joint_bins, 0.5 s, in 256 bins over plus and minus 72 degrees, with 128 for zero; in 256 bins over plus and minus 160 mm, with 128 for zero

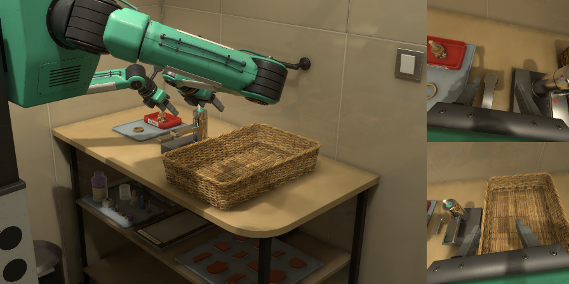R joints 65 42 -94 124 15 -77 -93, 561 -125 250, 73 7 -68, 10 -99 1, 66. L joints 24 30 -41 99 11 -64 -138, 660 201 135, 67 -4 -74, -5 -100 0, 66. Torso joints 815. Base. Camera -595 -1286 771, 66 66 -37, 71 -71 0

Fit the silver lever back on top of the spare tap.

128 128 128 128 128 128 128 153 126 124 127 110 124 145 127 154 128 128 128 128
